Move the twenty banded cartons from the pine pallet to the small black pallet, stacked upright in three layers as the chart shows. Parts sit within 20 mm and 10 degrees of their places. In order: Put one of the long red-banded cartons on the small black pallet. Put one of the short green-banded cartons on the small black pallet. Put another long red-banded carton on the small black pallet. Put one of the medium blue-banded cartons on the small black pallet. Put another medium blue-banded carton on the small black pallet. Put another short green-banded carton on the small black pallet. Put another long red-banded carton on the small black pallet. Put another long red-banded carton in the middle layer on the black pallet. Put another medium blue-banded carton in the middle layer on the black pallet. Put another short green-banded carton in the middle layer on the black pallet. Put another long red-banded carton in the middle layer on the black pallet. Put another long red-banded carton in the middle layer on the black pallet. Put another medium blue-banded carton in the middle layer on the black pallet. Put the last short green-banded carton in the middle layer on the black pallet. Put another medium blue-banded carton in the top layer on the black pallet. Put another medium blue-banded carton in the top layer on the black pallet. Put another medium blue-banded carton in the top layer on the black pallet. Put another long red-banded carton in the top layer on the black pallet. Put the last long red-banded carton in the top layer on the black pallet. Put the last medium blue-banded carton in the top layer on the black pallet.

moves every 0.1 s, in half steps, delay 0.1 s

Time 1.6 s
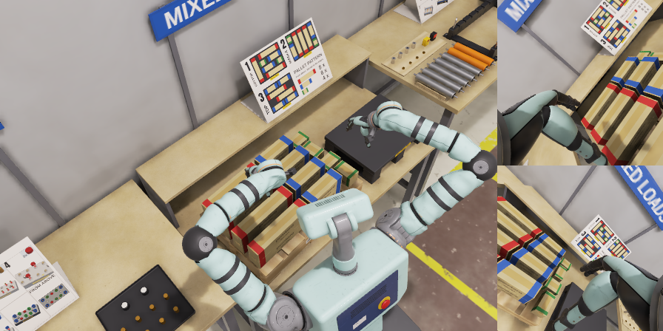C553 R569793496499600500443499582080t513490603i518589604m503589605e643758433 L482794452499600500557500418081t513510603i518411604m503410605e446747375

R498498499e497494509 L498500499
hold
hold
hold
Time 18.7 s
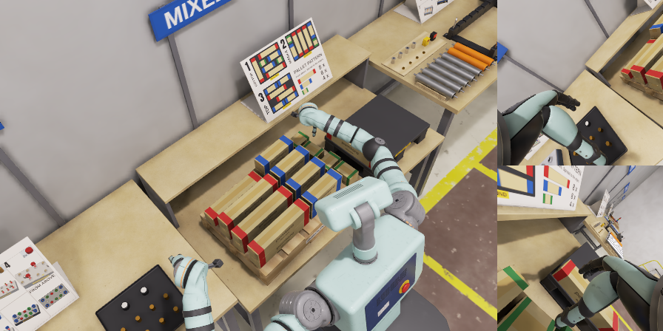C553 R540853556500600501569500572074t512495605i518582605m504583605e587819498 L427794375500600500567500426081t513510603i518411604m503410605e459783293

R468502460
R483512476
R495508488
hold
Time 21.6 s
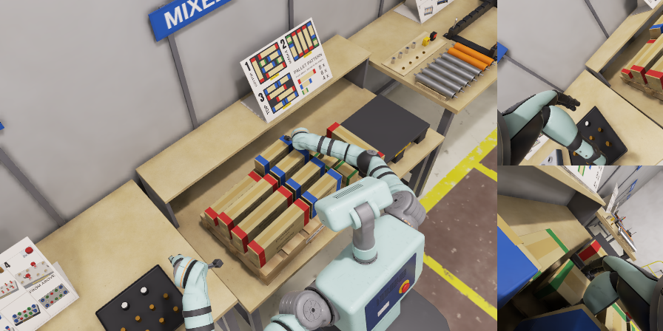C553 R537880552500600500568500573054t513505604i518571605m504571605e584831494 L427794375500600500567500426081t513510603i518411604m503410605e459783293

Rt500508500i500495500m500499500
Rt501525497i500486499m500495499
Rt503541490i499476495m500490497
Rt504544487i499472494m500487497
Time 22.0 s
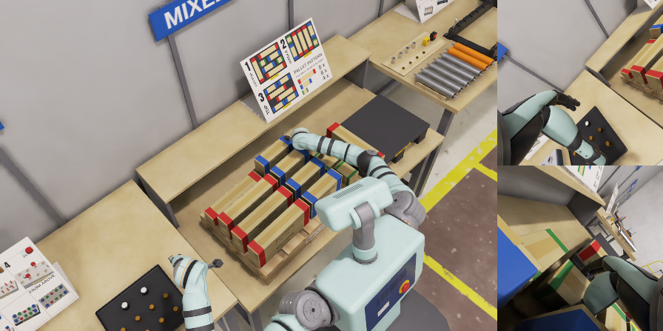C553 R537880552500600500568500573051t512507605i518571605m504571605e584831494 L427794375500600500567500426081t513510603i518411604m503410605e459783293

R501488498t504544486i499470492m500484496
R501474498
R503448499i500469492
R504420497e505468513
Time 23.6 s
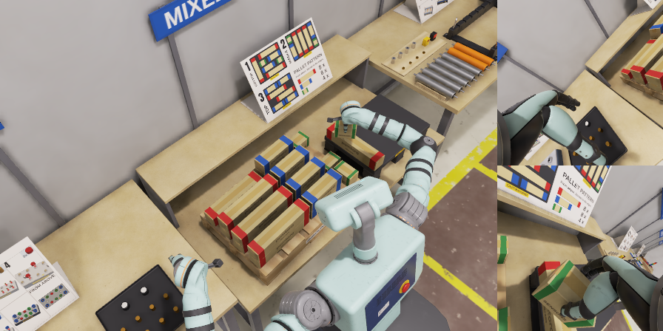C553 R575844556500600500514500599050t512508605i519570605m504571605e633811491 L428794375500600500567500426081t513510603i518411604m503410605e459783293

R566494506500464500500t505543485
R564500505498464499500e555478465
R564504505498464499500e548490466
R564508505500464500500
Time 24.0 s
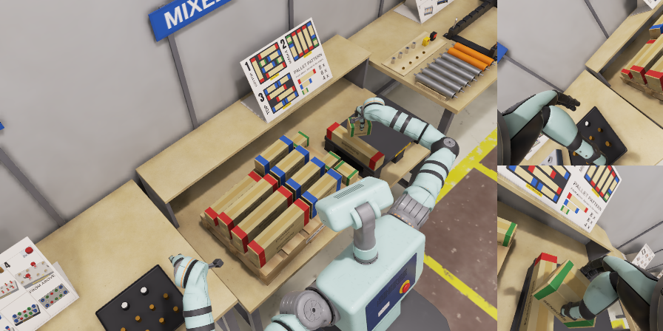C553 R589845557500600500486500599050t513508604i519570605m504571605e646805482 L428794375500600500567500426081t513510603i518411604m503410605e458783293

R566514506500464500500
R570520508500464500500
R574526507500464500500
R579532507501464498500
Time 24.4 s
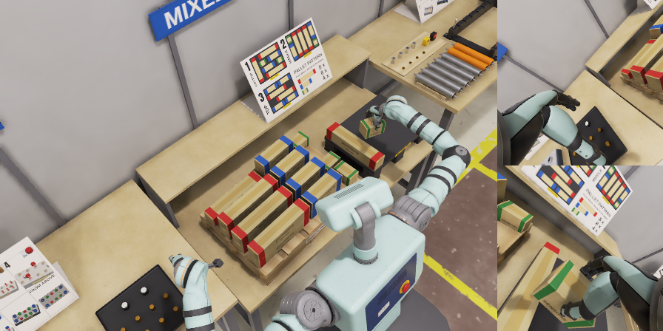C553 R607850559499600500456500590050t513508604i519570605m504571605e653812476 L428794375500600500567500426081t513510603i518411604m503410605e458783293

R579540507501466498500
R579552507501468498500
R568558507501472498500
R549560504501482498500t506543486
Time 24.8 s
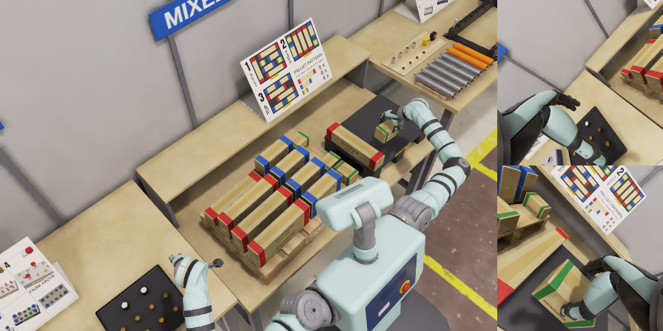C553 R621861561499600500439500579050t513508604i519570605m504571605e654823473 L428794375500600500567500426081t513510603i518411604m503410605e458783293

R529552501501490498500
R514542498
R505524498
R502508496
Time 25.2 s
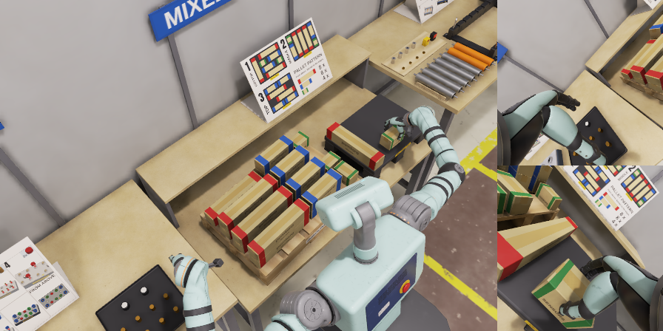C553 R626872561500600500435500576050t515507604i519570605m504570605e652829473 L428794375500600500567500426081t513510603i518411604m503410605e458783293

hold
hold
Rt502544486m500485497
hold
hold
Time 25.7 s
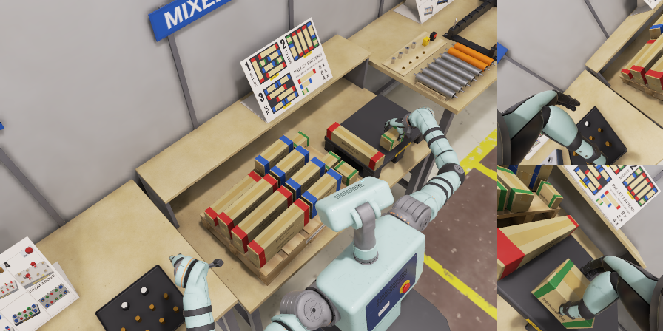C553 R626872561500600500435500576050t515507605i519570605m504570605e652829472 L428794375500600500567500426081t513510603i518411604m503410605e458783293

R498494499
hold
R499494497500498500500
hold
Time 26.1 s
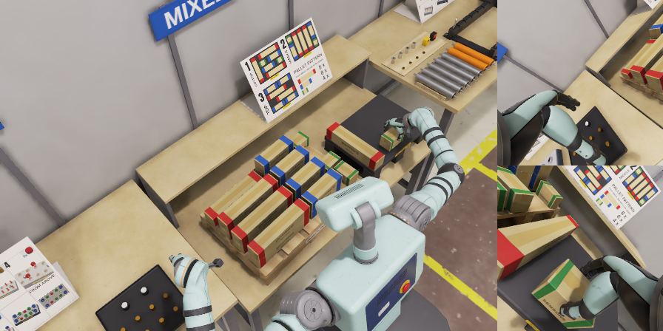C553 R625872561500600500435500576050t514508604i519570605m504571605e652829473 L428794375500600500567500426081t513510603i518411604m503410605e458783293

R499494497500500500500
B500499500
B502493500
B506481500
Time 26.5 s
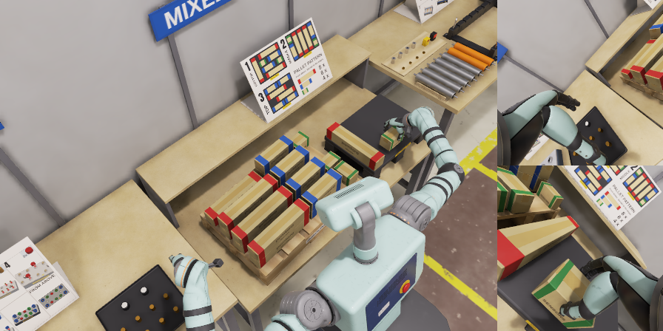C553 R626871561501600501435500576050t514508604i519570605m504571605e652829474 L428794376500600500567500426081t513510603i518411604m503410605e459783295

B509468500
B512457500
B515449500
B517444500
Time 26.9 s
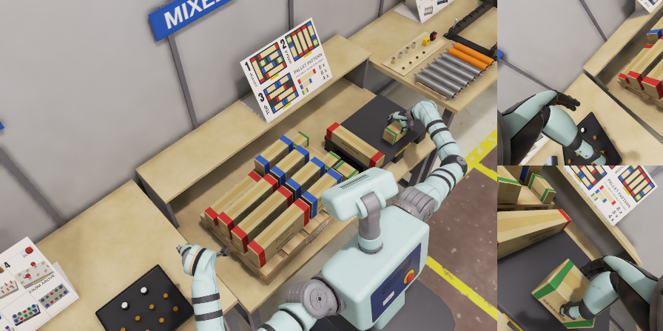C553 R636872578500600500435500576050t514508604i519570605m504571605e662829490 L438794392500600500567500426081t513510603i518411604m503410605e469783311

B517443500
B515446500
B513453500
B511462500
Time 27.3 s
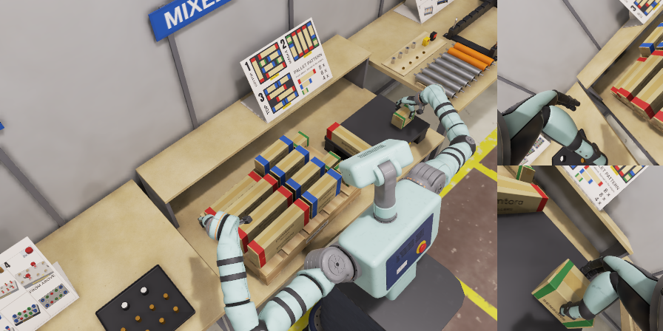C553 R649872599500600500435500576050t514508604i519570605m504571605e675829510 L452794414500600499567500426081t513510603i518411604m503410605e482783331

B508474500
B504487500
hold
hold
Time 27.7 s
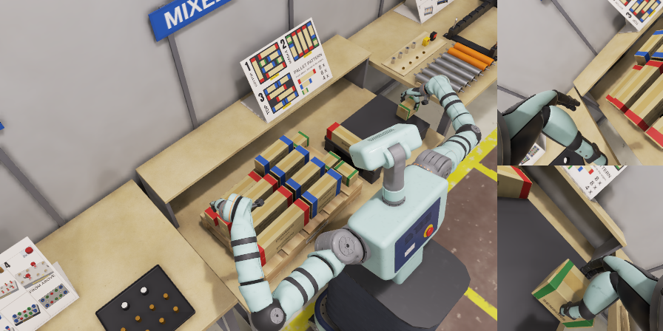C553 R653872605500600500435500576050t514508604i519570605m504571605e679829517 L455794420500600500567500426081t513510603i518411604m503410605e486784337

hold
hold
hold
hold
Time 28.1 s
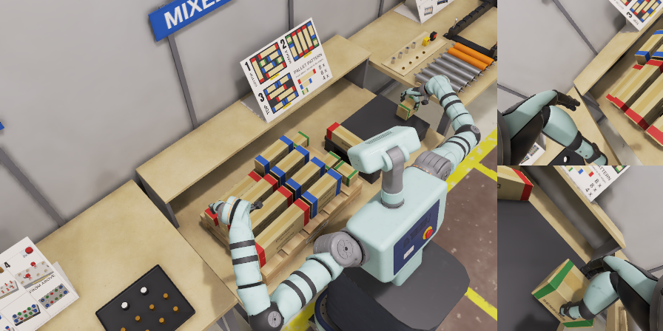C553 R652871605500600500435500576050t514508604i519570605m504571605e679829517 L455794419500600500567500426081t513510603i518411604m503410605e486783338

hold
hold
R498502495
R498514495
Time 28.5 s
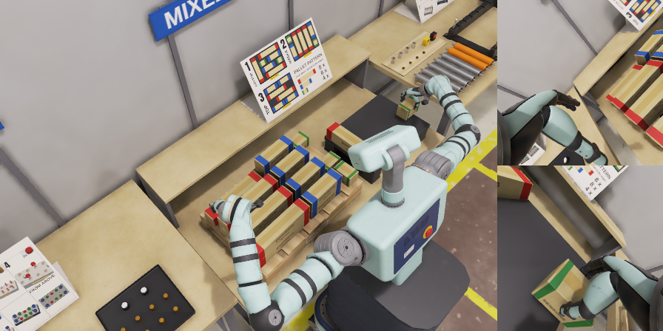C553 R652872605500600500435500576050t514508604i519570605m504571605e679829517 L455794419500600500567500426081t513510603i518411604m503410605e486783337

R497524496499500502500
R497528496
R499522497
R502514496
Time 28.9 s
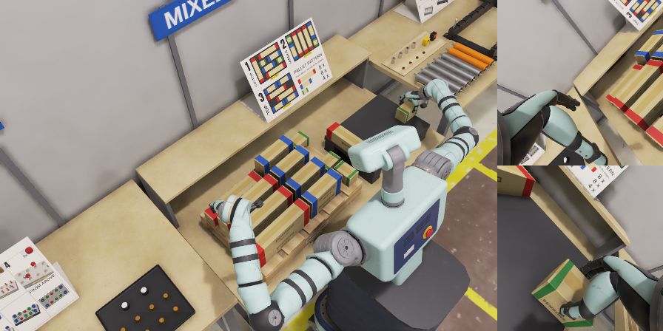C553 R652878604500600500435500576050t514508604i519570605m504571605e677832516 L455794420500600500567500426081t513510603i518411604m503410605e486783337

R502504496502500501500t502543486m501484497
R499498497
hold
hold
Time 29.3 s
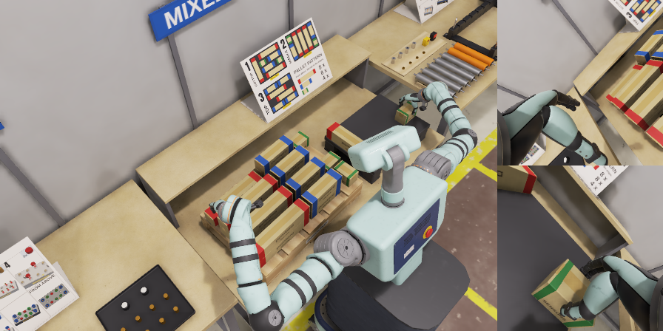C553 R652880604499600500435499576050t512508604i519570605m505571605e677833516 L455794419500600500567500426081t513510603i518411604m503410605e486783337

R501494498t503534492i498477495m500488497
Rt501512499i499492499m500496499
R501492498t500499500i500501500m500501500
Rm500501500
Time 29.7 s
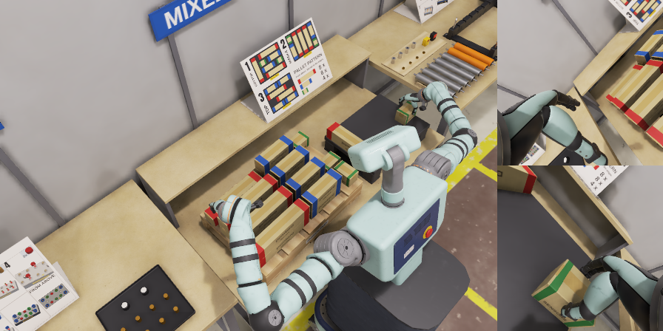C553 R652880604499600500435499576052t511506604i519571605m505572605e677833516 L455794419500600500567500426081t513510603i518411604m503410605e486783337

R501492498t501499500i500502500m500502500
R501488498t501499500i500502500m500502500
R500478496t501496499i500505500m500505500
R498468495t501490499i500510500m499510500
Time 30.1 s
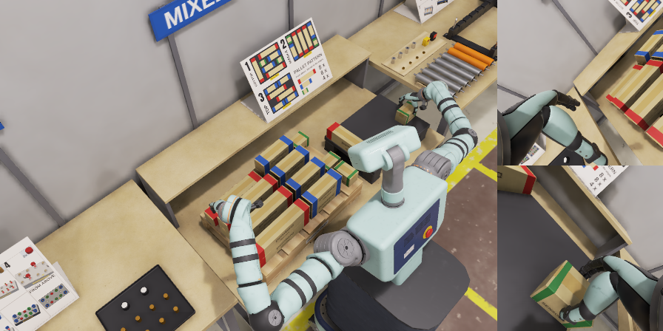C553 R652877604499600500435499576059t512503604i519574605m505575605e678832516 L455794419500600500567500426081t513510603i518411604m503410605e486783337

R483452485t501490500i499512500m499512500
R462438473t500494501i499507500m499507500
R442442456t500499501i499500500m499501500
R424454442t500502500m499497500
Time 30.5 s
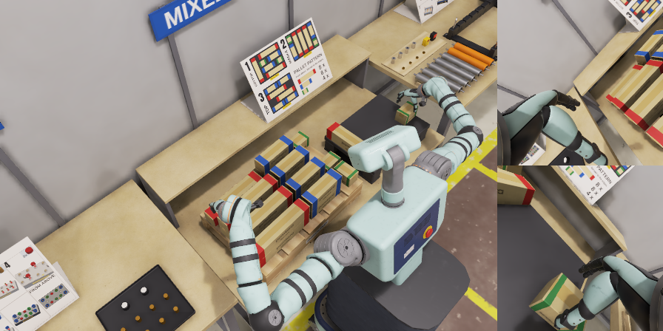C553 R644866599500600501435499576078t512494604i518584606m504585605e683826513 L455794419500600500567500426081t513510603i518411604m503410605e486783337

R415462438496498503500
R412468434t500501500m500499500
R412472434
R412472434496498503500e498480508
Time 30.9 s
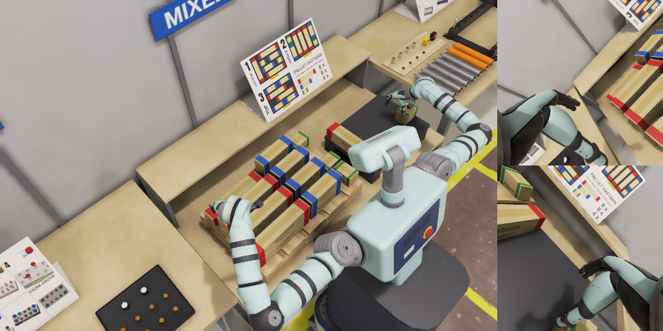C553 R627860588499600500434500575074t513496604i518583606m503583605e686819512 L455794419500600500567500426081t513510603i518411604m503410605e486783337

R412472434496498505500
R411474436
R411476436496500505500
R412476434496498505500
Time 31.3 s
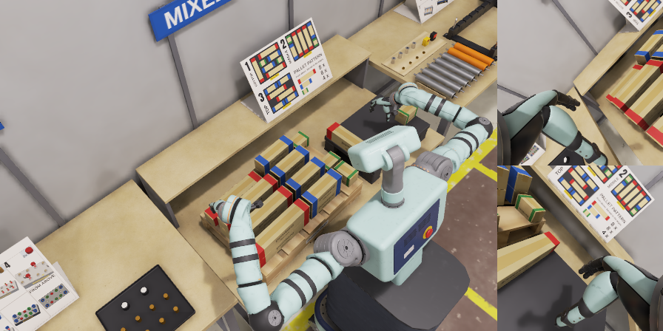C553 R604854573497600498434500575074t513496605i518583606m504583605e683813517 L455794419500600500567500426081t513510603i518411604m503410605e486783337

R412478434e464468538
R411478436497498505500e456476541
R411478436e448488543
R411478436496500505500e437514547
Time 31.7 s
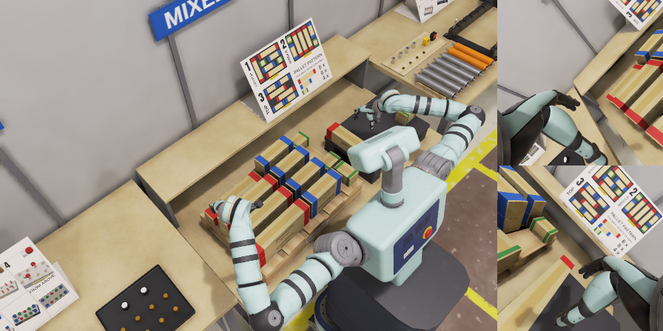C553 R586851561496600496433500574074t513496605i518583606m504583605e674807526 L455794419500600500567500426081t513510603i518411604m503410605e486784338

R412480434496498505500e425538548
R412482434497498505500e415548545
R409484435497498505500
R409486435
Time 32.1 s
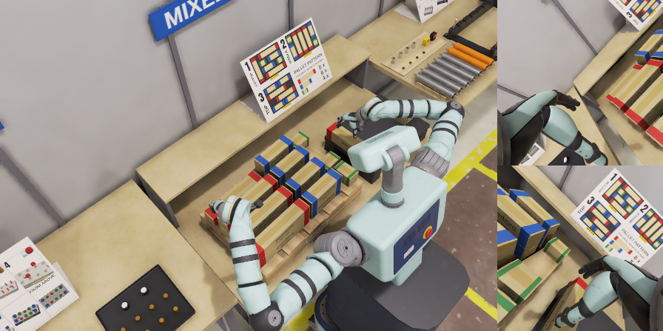C553 R566847547493600494433500574074t513496605i518583606m504583605e656816536 L455794419500600500567500426081t513510603i518411604m503410605e486783337

R411486436496498503500
R411486436496498505500
R412488434497498505500
R414490435497500505500e385520504
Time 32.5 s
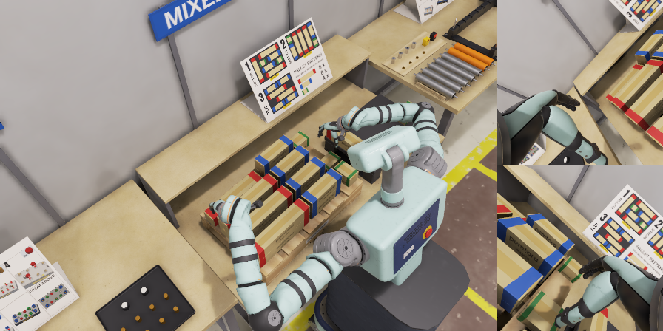C553 R545845533491599491432500573074t513496605i518583606m504583605e631820542 L455794419500600500567500426081t513510603i518411604m503410605e486783337

R414490435e385516495
R411492436498498504500
R411494436497498505500
R414496435496498505500
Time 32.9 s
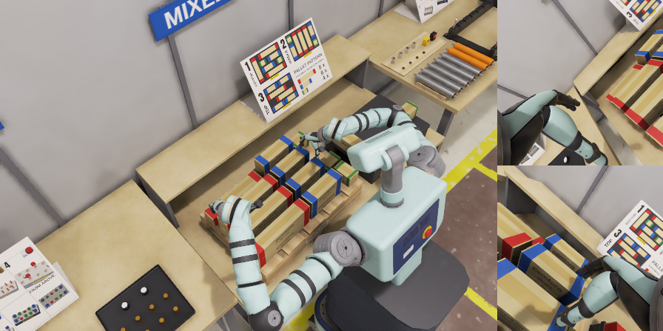C553 R524844519490599490432500573074t513496605i518583606m504583605e606822540 L455794419500600500567500426081t513510603i518411604m503410605e486783337

R415496436
R413496437497498505500
R412498439
R415500438497500505500e415506441
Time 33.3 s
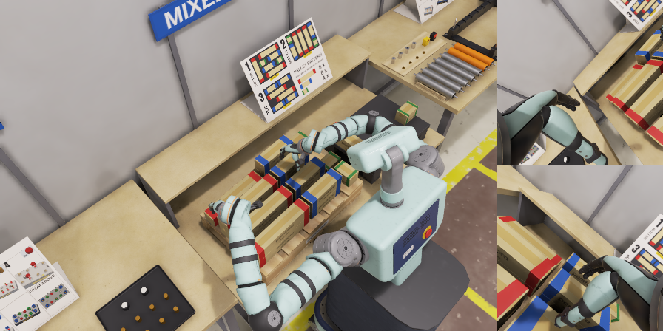C553 R504844506488599488431501572074t513496605i518583606m504583605e584821531 L455794419500600500567500426081t513510603i518411604m503410605e486783337

R415500438
R413502437497500505500
R413506437
R415512441498498504500
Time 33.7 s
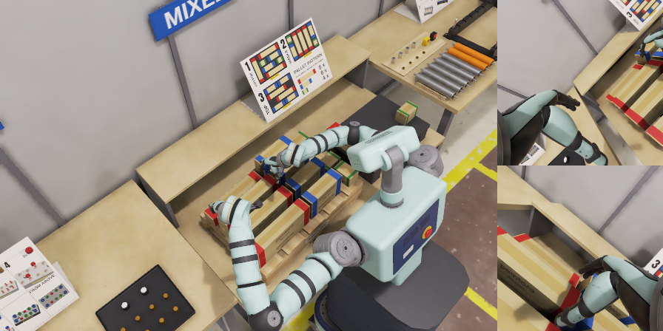C553 R483845492487598486431501572074t513496605i518583606m504583605e566820516 L455794419500600500567500426081t513510603i518411604m503410605e486783337

R425522448
R440532459498500504500
R463534475
R485530490
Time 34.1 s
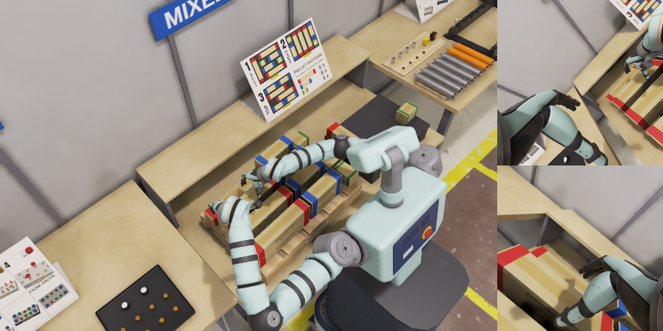C553 R468851481487598486430501572074t513496605i518583606m504583605e557819502 L454794419500600500567500426081t513510603i518411604m503410605e486783337

R496518498
hold
hold
hold
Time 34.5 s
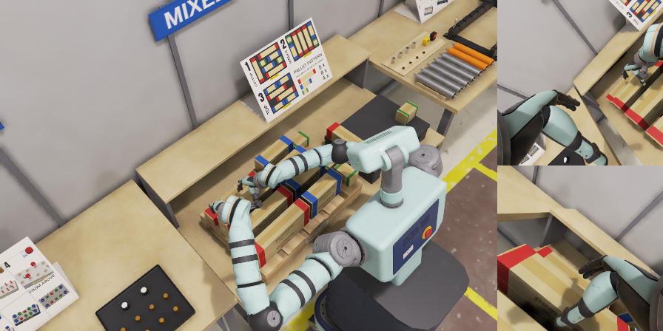C553 R466854480486598486430500572074t513496605i518583606m504583605e557820501 L455794419500600500567500426081t513510603i518411604m503410605e486783337

hold
R504498502
R505498503
R505498503
hold
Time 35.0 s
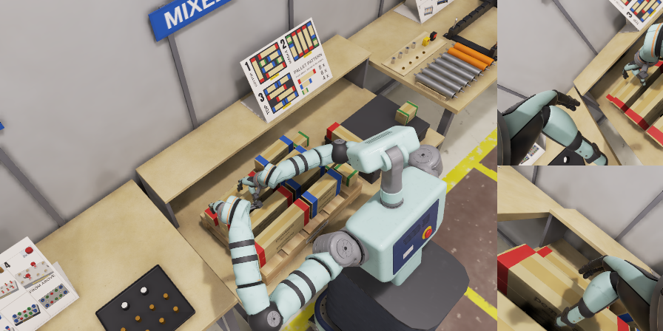C553 R466855480485598485430500572074t513496605i518583606m504583605e557821502 L455794419500600500567500426081t513510603i518411604m503410605e486783337

hold
R504504500t500502500i500498500m500498500
R504516500t500505501i500497501
R504528502t501520501i499488501m500493500
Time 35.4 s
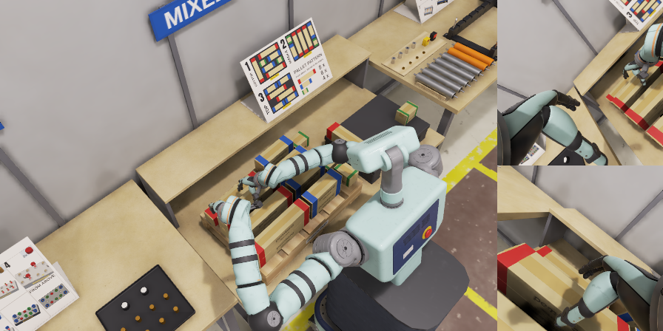C553 R466856481486598485430500572072t513497605i518582606m504582605e558822502 L455794419500600500567500426081t513510603i518411604m503410605e486783337

R504534502t500504500i500498500m500499500
R504532500t500516500i500490500m500495500
R503522499t499491499i500505499m500502500
R503508499t500491499i500505499
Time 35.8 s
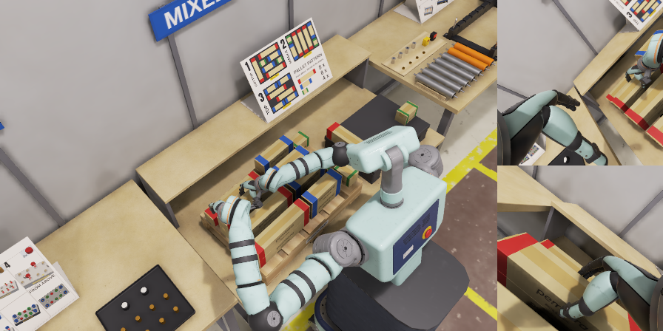C553 R467864481485598486430500572056t513508606i518575606m504578605e558825501 L455794419500600500567500426081t513510603i518411604m503410605e486783337

Rt500488498i500507499
Rt500495499i500503500
Rt500499500
Rt500504500i500497500m500498500
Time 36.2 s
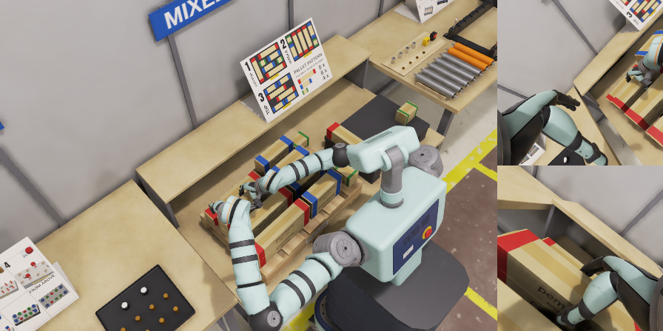C553 R466864481485598485430500572070t512498604i518581606m504580605e559825501 L455794419500600500567500426081t513510603i518411604m503410605e486783337

Rt500509500i500491500m500492500
Rt500512500i500490500m500488500
Rt500512500i500489500m500488500
Rt500511500i500502500m500501500
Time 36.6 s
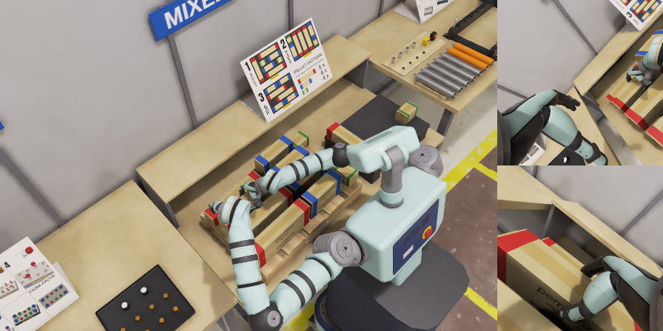C553 R466864481485598485430500572054t513506604i518573606m504572606e559825501 L455794419500600500567500426081t513510603i518411604m503410605e486783337

Rt501515499i500492500m500496499
Rt502531494i499481498m500490498
Rt504542487i499470494m500483496
R503494499i499471495
R503480499t504542486i500470494m500481496
